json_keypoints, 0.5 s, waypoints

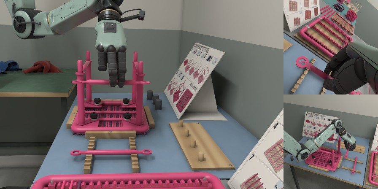R 573 -338 204, 1 5 -100, 8 -100 -4, 9, tips 19 42 149, 31 70 150, 9 71 150, -13 51 67. Base. Camera 630 -1100 372, 2 96 -27, 100 -1 3
{"arm": {"points": [572.1, -343.2, 323.9, 571.9, -323.2, 204.7, 574.2, -352.1, 203.4], "thumb": [19.5, 42.3, 148.6], "index": [31.1, 69.9, 150.4], "middle": [8.5, 70.8, 149.8], "ring": [-13.4, 51.3, 67.3]}, "base": [0.0, 0.0, 0.000]}

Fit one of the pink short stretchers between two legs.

{"arm": {"points": [565.0, -259.3, 387.4, 564.4, -238.2, 268.8, 566.0, -258.1, 267.0], "thumb": [20.6, 54.1, 145.0], "index": [29.8, 62.5, 148.0], "middle": [7.6, 64.5, 147.4], "ring": [-13.4, 50.5, 67.8]}, "base": [0.1, 0.0, 0.000]}
